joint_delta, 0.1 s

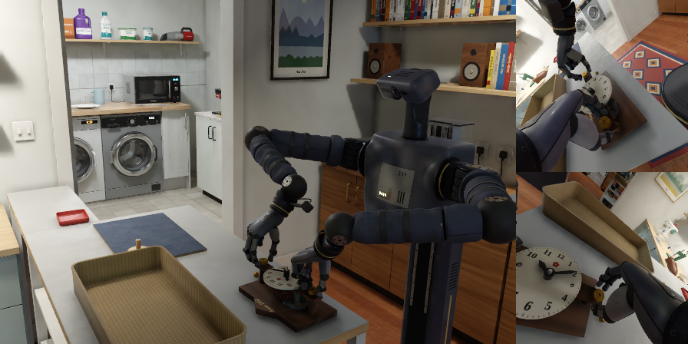R joints 101 36 -109 118 54 -76 98, 520 -107 91, 0 0 -100, 99 -13 0, 31, tips 15 24 124, 24 70 125, 6 69 126, -10 41 66, -22 39 60. L joints 96 43 -104 96 121 -53 -50, 510 101 92, 0 1 -100, 2 100 1, 31, tips 15 -24 125, 24 -69 125, 6 -70 125, -10 -40 66, -21 -39 60. Torso joints 637. Base. Camera 1219 914 666, -54 -81 -25, -83 55 1

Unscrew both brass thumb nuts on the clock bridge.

R486413521438571330725501t500500500i500499500m500500500r500500499l501500500 L465428547378579311219501t500500500i500501500m500501500r500500500l500500500 T498 B500500500
